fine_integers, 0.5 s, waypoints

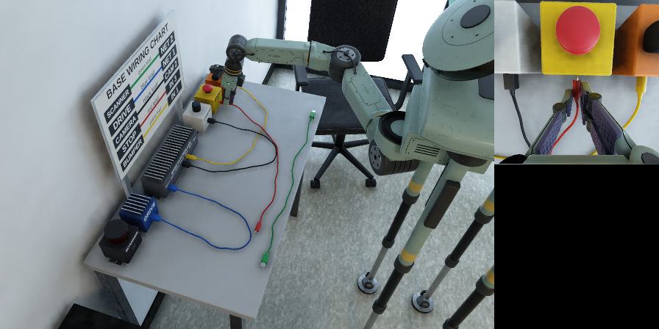R 837 -267 45, 19 0 -98, 3 -100 0, 13. Base. Camera 350 918 1093, 22 -63 -74, -95 -32 0
83694,-26733,4468,-31265,-440,-2948,1257,0,0,0

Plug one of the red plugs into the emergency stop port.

84326,-26729,4468,-31270,-439,-2983,65,-1,74,-1
